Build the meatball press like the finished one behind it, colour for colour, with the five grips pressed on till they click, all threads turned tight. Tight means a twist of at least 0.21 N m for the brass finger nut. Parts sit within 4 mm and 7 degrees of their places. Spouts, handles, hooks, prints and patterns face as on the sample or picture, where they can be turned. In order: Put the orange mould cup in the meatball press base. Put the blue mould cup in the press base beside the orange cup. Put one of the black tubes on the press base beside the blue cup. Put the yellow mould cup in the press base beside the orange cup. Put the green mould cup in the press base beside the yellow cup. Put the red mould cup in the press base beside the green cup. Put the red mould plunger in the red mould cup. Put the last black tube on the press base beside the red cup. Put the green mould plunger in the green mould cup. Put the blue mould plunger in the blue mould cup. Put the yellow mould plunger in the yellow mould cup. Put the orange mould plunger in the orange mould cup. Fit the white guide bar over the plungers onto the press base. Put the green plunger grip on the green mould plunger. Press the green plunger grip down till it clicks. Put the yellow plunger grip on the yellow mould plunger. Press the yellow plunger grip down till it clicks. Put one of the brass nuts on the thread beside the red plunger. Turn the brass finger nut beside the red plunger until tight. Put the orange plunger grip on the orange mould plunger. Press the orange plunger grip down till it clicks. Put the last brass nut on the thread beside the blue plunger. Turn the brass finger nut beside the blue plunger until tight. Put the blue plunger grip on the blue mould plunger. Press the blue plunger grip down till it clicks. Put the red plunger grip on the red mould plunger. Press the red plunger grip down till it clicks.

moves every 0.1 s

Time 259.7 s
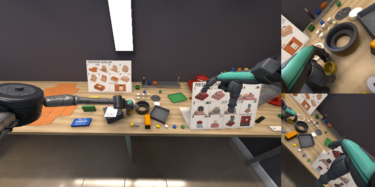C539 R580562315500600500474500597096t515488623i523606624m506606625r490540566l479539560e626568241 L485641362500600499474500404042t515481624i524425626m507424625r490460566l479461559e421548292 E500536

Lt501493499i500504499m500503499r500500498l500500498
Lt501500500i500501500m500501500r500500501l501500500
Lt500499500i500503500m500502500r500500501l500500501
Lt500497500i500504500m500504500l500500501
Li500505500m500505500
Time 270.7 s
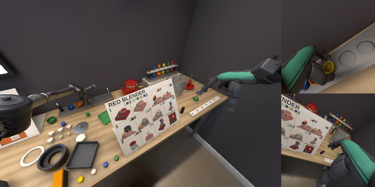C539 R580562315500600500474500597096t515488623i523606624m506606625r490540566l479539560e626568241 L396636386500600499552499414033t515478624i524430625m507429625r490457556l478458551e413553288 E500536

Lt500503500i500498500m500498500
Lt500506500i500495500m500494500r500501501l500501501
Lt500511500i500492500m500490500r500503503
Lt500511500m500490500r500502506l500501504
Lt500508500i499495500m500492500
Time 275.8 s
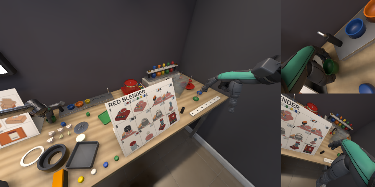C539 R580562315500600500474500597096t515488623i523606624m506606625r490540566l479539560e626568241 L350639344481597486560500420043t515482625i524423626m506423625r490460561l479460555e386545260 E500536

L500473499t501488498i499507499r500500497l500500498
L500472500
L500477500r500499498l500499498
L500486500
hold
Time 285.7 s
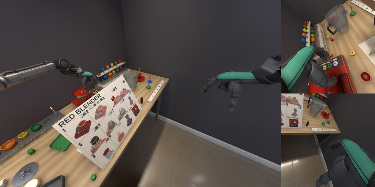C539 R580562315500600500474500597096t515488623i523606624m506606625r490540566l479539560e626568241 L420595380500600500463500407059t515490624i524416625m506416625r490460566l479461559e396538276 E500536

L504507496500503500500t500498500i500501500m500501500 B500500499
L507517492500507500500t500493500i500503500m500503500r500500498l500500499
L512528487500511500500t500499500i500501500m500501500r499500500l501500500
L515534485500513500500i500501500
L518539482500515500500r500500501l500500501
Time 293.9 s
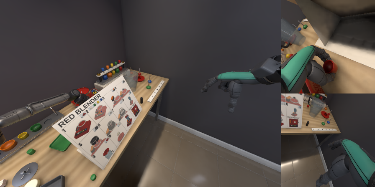C539 R580562315500600500474500597096t515488623i523606624m506606625r490540566l479539560e626568241 L432637360500600500413501451035t515478624i523428625m506428625r490460562l479460556e399559274 E500536

L499473499r500500497l500500498
L500472500l500500498
L500477500r500499497l500500498
L500486500
Ll500499498
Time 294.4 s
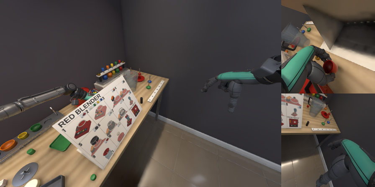C539 R580562315500600500474500597096t515488623i523606624m506606625r490540566l479539560e626568241 L432627360500600500413501451035t515478624i523428625m506428625r490459558l479460553e396554272 E500536

hold
Lr499499499
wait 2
Lr500499499l500499499
L501499500e500504499
Le501511497
Le502516496
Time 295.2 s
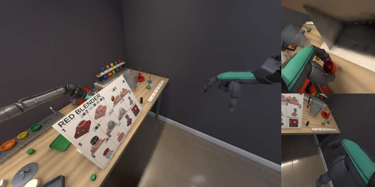C539 R580562315500600500474500597096t515488623i523606624m506606625r490540566l479539560e626568241 L432627360501600500413501451035t515478624i523428625m506428625r490458556l478458551e396556272 E500536

Le502517495
Le503518495
Le504519496
L500500500e506518496
Le507519496
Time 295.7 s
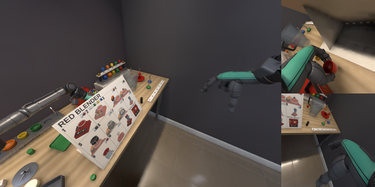C539 R580562315500600500474500597096t515488623i523606624m506606625r490540566l479539560e626568241 L432627360501600500413501451035t515478624i523428625m506428625r490458556l478458551e398565270 E500536

Le508519496
Le509520497
L499499500e509517498
Le506510498
hold
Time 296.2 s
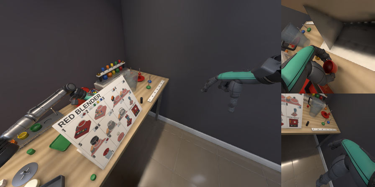C539 R580562315500600500474500597096t515488623i523606624m506606625r490540566l479539560e626568241 L432627359501600500413501451035t515478624i523428625m506428625r490458556l478458551e401573268 E500536

hold
hold
L494492499500496500500
L487483497500491500500
L478473495500485500500
L474468493500482500500
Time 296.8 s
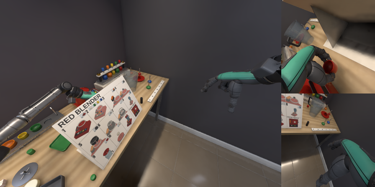C539 R580562315500600500474500597096t515488623i523606624m506606625r490540566l479539560e626568241 L427621358500600500418500442035t515478624i523428625m506428625r490458556l478458551e397571264 E500536

L470463494500481500500
L469463493499481500500
L469462494500480499500
L469464494500480499500
L469470494500480500500
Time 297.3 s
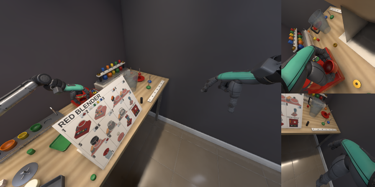C539 R580562315500600500474500597096t515488623i523606624m506606625r490540566l479539560e626568241 L412603356501600501442501418035t515478624i523428625m506428625r490458556l478458551e387562255 E500536

L469479493499480500500
L470488493500480500500
L470494494500480500500
L470498494500480500500
L470499494500480500500
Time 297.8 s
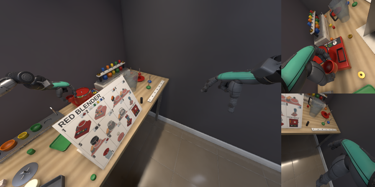C539 R580562315500600500474500597096t515488623i523606624m506606625r490540566l479539560e626568241 L397597353500600500474501403035t515478624i523428625m506428625r490458556l478458551e382555246 E500536

L470500494500480500500
L469500494500480500500
L469500494500480500500
L469500494500480500500
L470500494500480500500
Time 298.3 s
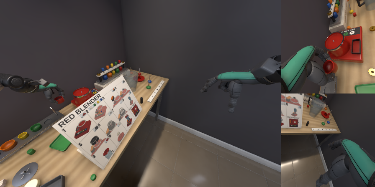C539 R580562315500600500474500597096t515488623i523606624m506606625r490540566l479539560e626568241 L383597350501600501505501400035t515478624i523428625m506428625r490458556l478458551e379550241 E500536

L470500493500480500500
L470500493499480500500
L469500494499480501500
L470499494500480501500
L470500494500481500500
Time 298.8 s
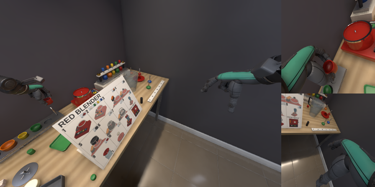C539 R580562315500600500474500597096t515488623i523606624m506606625r490540566l479539560e626568241 L367597347500600501542501409035t515478624i523428625m506428625r490458556l478458551e378547239 E500536

L470501494500480500500
L472502495500480500500
L475507495500481500500
L478515495500483500500
L484532497500489501500
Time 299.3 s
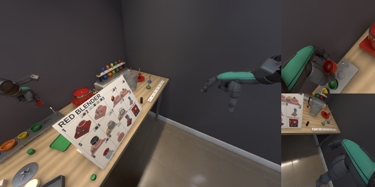C539 R580562315500600500474500597096t515488623i523606624m506606625r490540566l479539560e626568241 L353600344500600501569500428035t515478624i523428625m506428625r490458556l478458551e379550240 E500536

L490548498e503512505
L495556499
L498554500500500500500
L500544500
L500532500
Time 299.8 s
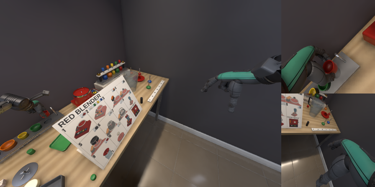C539 R580562315500600500474500597096t515488623i523606624m506606625r490540566l479539560e626568241 L350624343500600500572500430035t515478624i523428625m506428625r490458556l478458551e382558243 E500536

L500516500
hold
hold
Lt500491499i500506499r500499500
hold
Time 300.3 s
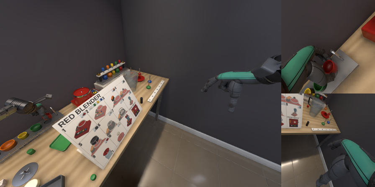C539 R580562315500600500474500597096t515488623i523606624m506606625r490540566l479539560e626568241 L350628343500600501572501430035t515478624i523428625m506428625r490458556l478458551e382560244 E500536

L498502498
L494506493
L492509491
L494511493
L498509497501500500500
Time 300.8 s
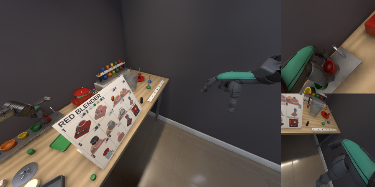C539 R580562315500600500474500597096t515488623i523606624m506606625r490540566l479539560e626568241 L348631341500600501572501430035t515479624i524429625m507429625r490457556l478458551e382560243 E500536

hold
L500501500
hold
hold
L500500501499500500500
L500502501
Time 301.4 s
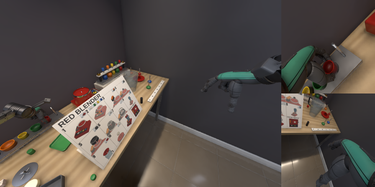C539 R580562315500600500474500597096t515488623i523606624m506606625r490540566l479539560e626568241 L348633341500600501572501430035t515479624i524429625m507429625r490457556l478458551e382560243 E500536

L500504501499500499500
L500505500
L500505500
L500506500
hold
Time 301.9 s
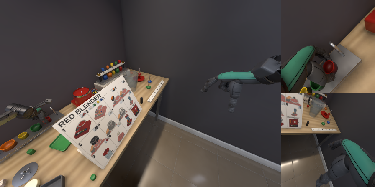C539 R580562315500600500474500597096t515488623i523606624m506606625r490540566l479539560e626568241 L348636341500600500572500430035t515479624i524429625m507429625r490457556l478458551e383562244 E500536

hold
Lt502489498
hold
hold
Lt501495499i499502499m500503499
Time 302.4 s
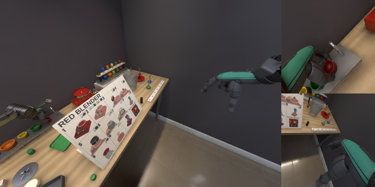C539 R580562315500600500474500597096t515488623i523606624m506606625r490540566l479539560e626568241 L348636341501600500572500430035t515479624i524429625m507429625r490457556l478458551e383562244 E500536

Lt499500500i500501500m500501500
Lt500501500i500499500m500499500
Lt500502500i500498500m500498500
Lt500502500i500498500m500497500
Lt500503500i500497500m500497500
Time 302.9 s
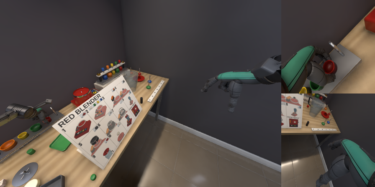C539 R580562315500600500474500597096t515488623i523606624m506606625r490540566l479539560e626568241 L348636341500600500572500430039t515481624i524426625m507427625r490457556l478458551e383562244 E500536

Lt500509500i500492500m500490500r500502503l500501503
Lt500510500m500489500r500503504
Lt500509500m500490500r500502506l501502506
Lt500506500i500498500m500493500l500501503
Lt501500500l500500503
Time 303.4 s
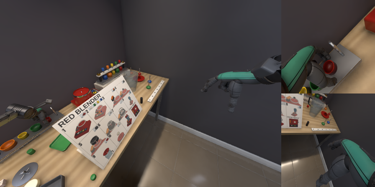C539 R580562315500600500474500597096t515488623i523606624m506606625r490540566l479539560e626568241 L348636341500600500572500430061t515492624i524419625m507415625r490460562l478460556e383562244 E500536

Lt500497500r500500502l500500502
L500496500t500494500i500501500m500501500r500500503l501501503
L500489500t500491500i499504500m500504500r500500501l501501501
L500483500t501488499i499506500m500507500r500500497l501499498
L500482500t500502500i500498500m500503501r500500501l500500501
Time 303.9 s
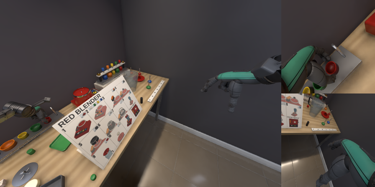C539 R580562315500600500474500597096t515488623i523606624m506606625r490540566l479539560e626568241 L348632341500600500572500430045t515481624i523423625m506419625r490460563l479460557e382560243 E500536

L502481502
L505478507r500500502l500500502
L509471512r500500501l500500501
L513461517
L516454520500501500500
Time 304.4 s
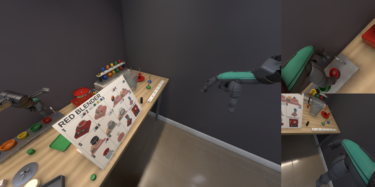C539 R580562315500600500474500597096t515488623i523606624m506606625r490540566l479539560e626568241 L352617346500600500572500430055t515488624i524418625m507418626r490460566l478461560e382557244 E500536

L516451522
L517451522
L516451522
L517450522
L516450522
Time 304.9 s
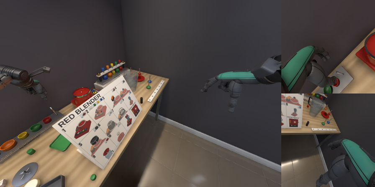C539 R580562315501600500474500597096t515488623i523606624m506606625r490540566l479539560e626568241 L359595356500600500571500430055t515488624i524418625m507418626r490460566l478461560e385557254 E500536

L517450522500501500500
L517451522e514487530
L517452522
L515453520
L514460517
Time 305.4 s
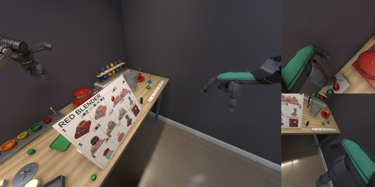C539 R580562315501600500474500597096t515488623i523606624m506606625r490540566l479539560e626568241 L367571367501600500571500429055t515488624i524418625m507418626r490460566l478461560e392551269 E500536

L510469513
L507481509
hold
hold
hold
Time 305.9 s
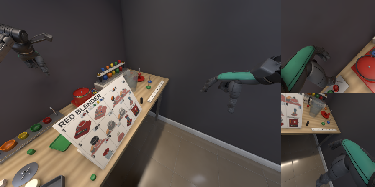C539 R580562315500600500474500597096t515488623i523606624m506606625r490540566l479539560e626568241 L370563371500600500571500429055t515488624i524418625m507418626r490460566l478461560e397546275 E500536

hold
hold
B501499500
B504498499
B508496498
B512494497
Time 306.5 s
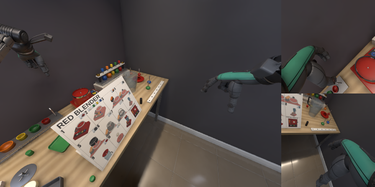C539 R580562315501600500474500597096t515488623i523606624m506606625r490540566l479539560e626569241 L370562371500600500571500429055t515488624i524418625m507418626r490460566l478461560e396547275 E500536

B515491496
B519489495
B522488493
L501499500 B524487493
B527485492
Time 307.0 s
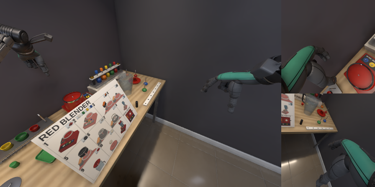C539 R580562315500600500474500597096t515488623i523606624m506606625r490540566l479539560e625568240 L370563371500600500571500429055t515488624i524418625m507418626r490460566l478461560e396547274 E500536

B530483491
B533481490
B535480490
B538479489
B540478488
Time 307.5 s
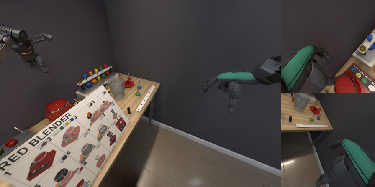C539 R580562315500600500474500597096t515488623i523606624m506606625r490540566l479539560e626568241 L370562371500600500571500429055t515488624i524418625m507418626r490460566l478461560e396547275 E500536

B542477488
B543476488
B544475487
B546474486
B547473486
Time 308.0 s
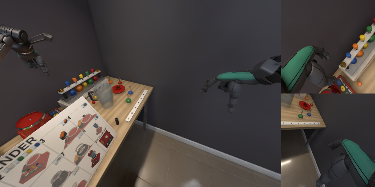C539 R580562315500600500474500597096t515488623i523606624m506606625r490540566l479539560e626568241 L370563371500600500571500429055t515488624i524418625m507418626r490460566l478461560e397547275 E500536

B548473486
B548472486
B548473486
B548473486
B548473486
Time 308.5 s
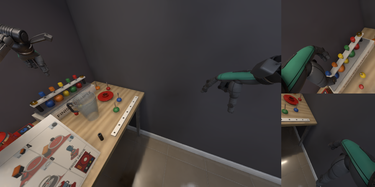C539 R580562315500600500474500597096t515488623i523606624m506606625r490540566l479539560e624568239 L370563371500600500571500429055t515488624i524418625m507418626r490460566l478461560e395547272 E500536

B548473486
B547473486
B546474486
B544475487
B543476488
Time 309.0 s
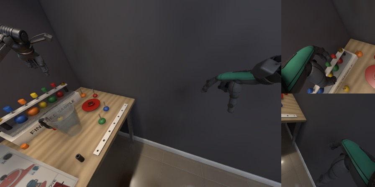C539 R580563315500600500474500597096t515488623i523606624m506606625r490540566l479539560e624568239 L370563371500600500571500429055t515488624i524418625m507418626r490460566l478461560e395546272 E500536

B541477488
B539477488
B537479489
B535480490
B533482491
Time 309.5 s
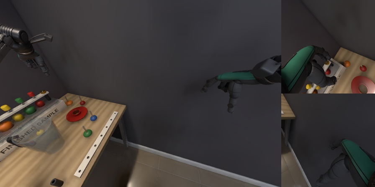C539 R580563315500600500474500597096t515488623i523606624m506606625r490540566l479539560e624568239 L370563371500600500571500429055t515488624i524418625m507418626r490460566l478461560e395547273 E500536

B530483491
B527485492
B523487493
B520489494
B517490495
